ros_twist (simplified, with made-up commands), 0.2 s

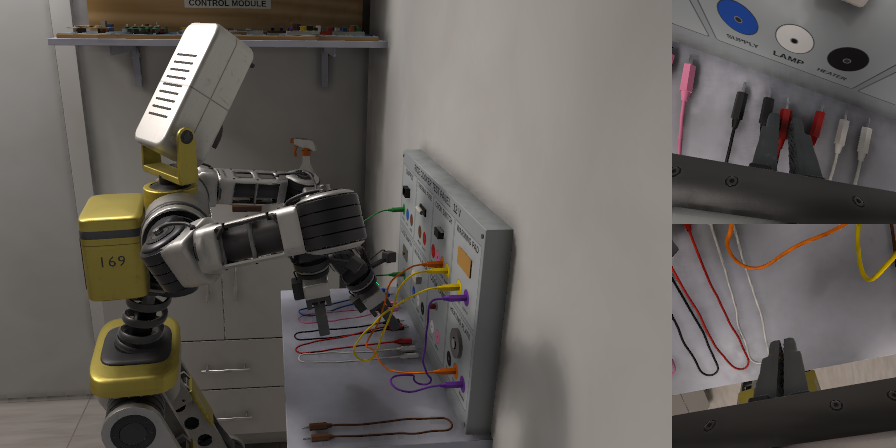R 317 -132 103, 17 -2 -99, -12 -99 0, 3. L 504 -15 33, 57 -1 -82, -1 -100 1, 11. Base. Camera 91 -1164 685, 22 92 -32, 97 -23 1

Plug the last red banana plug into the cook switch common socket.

right_twist: {linear: {x: 0.039, y: 0.194, z: 0.000}, angular: {x: -0.02, y: -0.08, z: 0.00}}
right_gripper: {position: 0.006}
left_twist: {linear: {x: -0.020, y: 0.175, z: 0.084}, angular: {x: 0.00, y: -0.01, z: -0.25}}
left_gripper: {position: 0.000}
cmd_vel: {linear: {x: 0.000, y: 0.000}, angular: {z: 0.00}}
